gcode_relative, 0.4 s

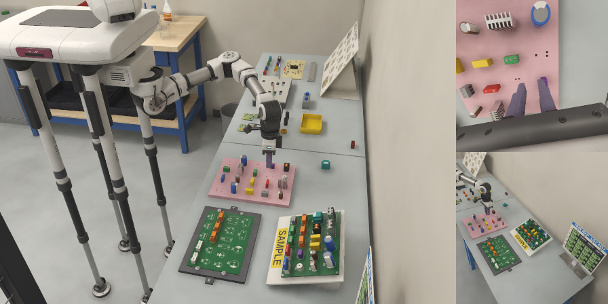R 713 -48 44, 0 -1 -100, -11 99 -1, 22. Base. Camera 885 -1240 952, -22 78 -58, 97 24 -4

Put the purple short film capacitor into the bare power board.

G91 G1 X5.8 Y18.5 Z-7.1 A0.1 B0.0 C-4.0 S22.2
